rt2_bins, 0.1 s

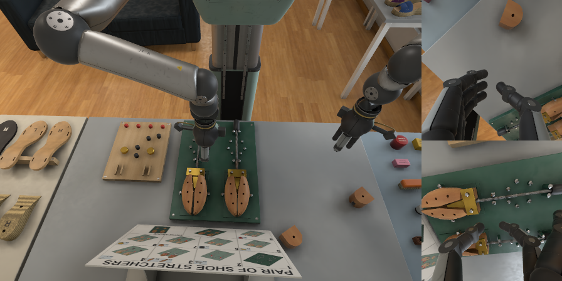R 388 -92 87, 2 0 -100, -100 7 -2, 26, tips 0 -22 145, 23 102 129, 0 21 147, -23 102 129. L 373 325 137, 0 0 -100, 77 -63 0, 15, tips 0 17 145, 23 -16 147, 0 -15 147, -23 -15 147. Base. Camera 814 -42 775, -57 -5 -82, -5 100 -2

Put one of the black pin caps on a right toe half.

0 120 109 128 128 128 124 202 128 128 128 128 128 128 128 128 128 128 128 128 128 128 128 128 128 128 225 128 128 128 128 128 128 128 128 128 128 128 128 128 128 128
